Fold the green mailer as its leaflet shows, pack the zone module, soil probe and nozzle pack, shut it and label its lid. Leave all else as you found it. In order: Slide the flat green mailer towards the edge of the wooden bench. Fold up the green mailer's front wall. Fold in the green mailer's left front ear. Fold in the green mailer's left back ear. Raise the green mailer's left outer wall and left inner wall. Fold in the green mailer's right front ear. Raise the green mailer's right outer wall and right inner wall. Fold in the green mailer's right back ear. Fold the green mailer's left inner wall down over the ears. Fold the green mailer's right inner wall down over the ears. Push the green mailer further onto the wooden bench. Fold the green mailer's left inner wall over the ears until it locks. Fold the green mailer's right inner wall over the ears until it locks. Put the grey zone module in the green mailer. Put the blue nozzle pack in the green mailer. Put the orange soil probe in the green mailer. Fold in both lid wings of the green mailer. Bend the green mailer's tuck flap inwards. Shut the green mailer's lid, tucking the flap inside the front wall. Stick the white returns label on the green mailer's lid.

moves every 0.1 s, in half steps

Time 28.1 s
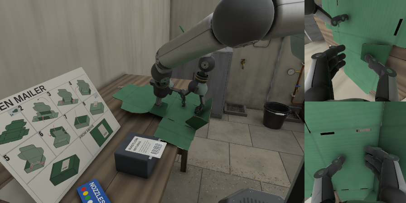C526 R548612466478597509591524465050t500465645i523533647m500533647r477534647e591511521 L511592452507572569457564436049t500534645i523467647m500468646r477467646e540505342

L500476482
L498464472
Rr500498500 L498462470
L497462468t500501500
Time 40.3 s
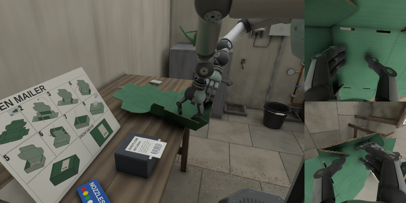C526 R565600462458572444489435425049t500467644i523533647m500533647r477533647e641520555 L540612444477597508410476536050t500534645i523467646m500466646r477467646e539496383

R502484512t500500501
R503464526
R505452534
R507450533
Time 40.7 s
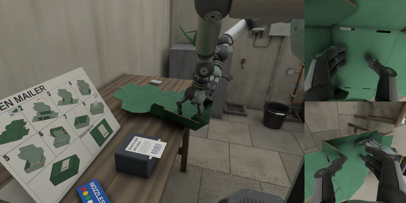C526 R565593467458572444489435425050t500466645i523533647m500533647r477533647e646516558 L540612444477597508410476536050t500534645i523467646m500466646r477467646e539496383

R507448535t500499500 Lt500502500m500500501
R506450540
R510482559e545470511 Lt500502501
R519522578
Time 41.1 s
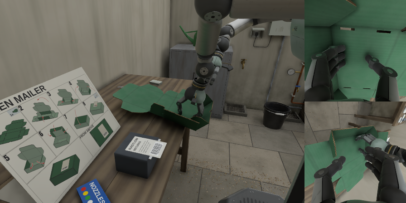C526 R568585477458572444489435425050t500466645i523533647m500533647r477533647e655509560 L540612444477597508410476536051t500535644i523467646m500467646r477467646e539496383

R520542586
R523546587 Lt500501501r500496502
R521546590
R520544586
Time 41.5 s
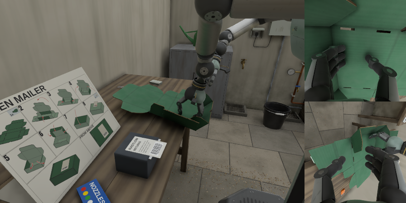C526 R573595497458571444489435425050t500466645i523533647m500533647r477533647e667508561 L540612444477597508410476536050t500535645i523467647m500467647r477468647e539496383

R521548581
R521552571
R515558552
R507562531 Lr500495501
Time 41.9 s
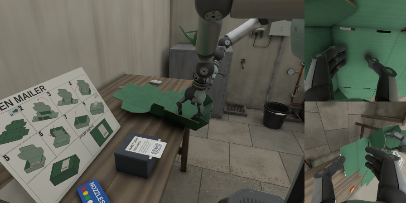C526 R578606513458571444489435425050t500465645i523533647m500533647r477533647e670510560 L540612444478597508410476536050t500535645i523467647m500467647r477468647e539496383

R497558515 Li500500501
R491552506 Lt500501500
R492532500e477510499
R498510498
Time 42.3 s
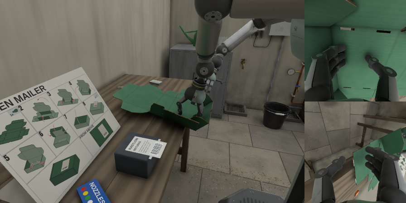C526 R577617515459571444489435425050t500465645i523533647m500533647r477533647e664514560 L540612444477597508410476536050t500534645i523467647m500466647r477467647e539496383

R500500498
Li500499500
Li500500499m500501501
Li500500499
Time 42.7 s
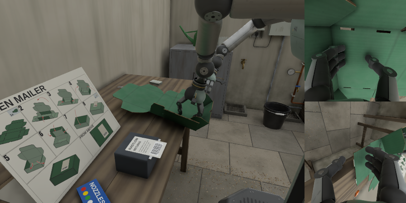C526 R577617515458572444489435425050t500465645i523533647m500533647r477533647e664514560 L540612444477597508410476536050t500535645i523467646m500466647r477467647e539496383

R496498489 Lr500495501
R489498468 Lm500501500
R484490454
R484472454 Li500500501
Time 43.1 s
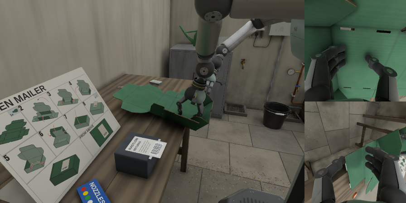C526 R575617509458572444489435425050t500465645i523533647m500533647r477533647e663515560 L540612444478597508410476536050t500535645i523467646m500467647r477467647e539496383

R488448464500500502500 Lt500502501
R492426471
R491414469
R492414461 Lr500494501
